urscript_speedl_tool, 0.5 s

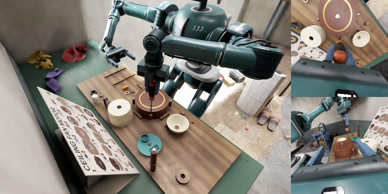R -115 475 742, 63 -1 -77, -77 0 -63, 100. L 22 446 484, -3 100 -1, 92 2 -40, 29. Base. Camera 1485, -1 71 71, 100 1 0

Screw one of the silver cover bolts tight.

speedl(in_tool([0.000, 0.000, 0.000, 0.00, 0.00, 0.00]), a=5) # right
rq_move(24) # right
speedl(in_tool([-0.001, 0.001, -0.008, 0.02, -0.01, 0.11]), a=5) # left
rq_move(255) # left
set_base([0.000, 0.000, 0.000])
